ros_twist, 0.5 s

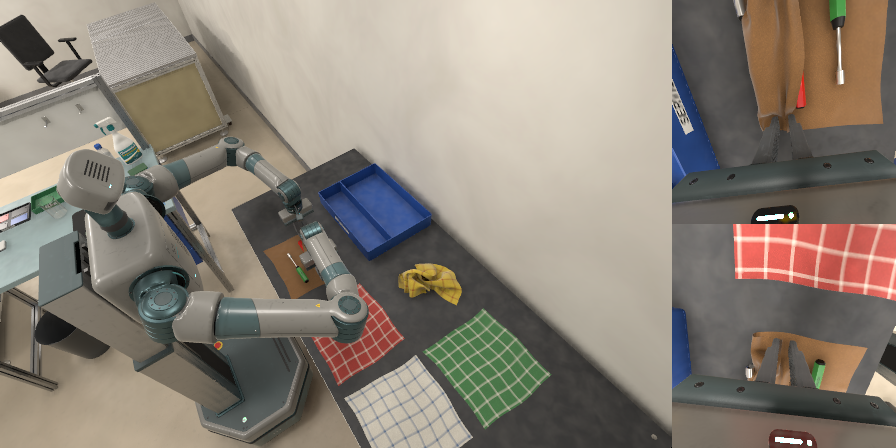R 503 -103 14, 0 0 -100, -100 -1 0, 18. L 526 128 14, 0 0 -100, -100 0 0, 18. Base. Camera 322 -797 1150, 23 60 -77, 85 -50 -13

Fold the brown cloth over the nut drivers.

right_twist: {linear: {x: 0.009, y: 0.000, z: 0.000}, angular: {x: 0.00, y: 0.00, z: 0.00}}
right_gripper: {position: 0.010}
left_twist: {linear: {x: 0.011, y: 0.000, z: 0.000}, angular: {x: 0.00, y: 0.00, z: 0.00}}
left_gripper: {position: 0.009}
cmd_vel: {linear: {x: 0.000, y: 0.000}, angular: {z: 0.000}}
